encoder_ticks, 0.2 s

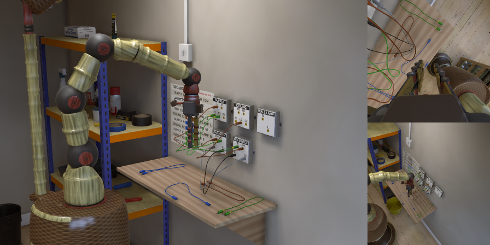R joints 30 -8 30 93 -7 68 45, 424 -260 267, -10 -7 -99, -95 -30 11, 30. Torso joints 198. Base. Camera -1266 -1382 854, 80 55 -24, 57 -82 0
2389,1955,2390,3110,1972,2818,2562,30,198,0,0,2048

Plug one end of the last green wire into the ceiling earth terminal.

2457,1994,2378,3068,1986,2841,2701,30,198,0,0,2048
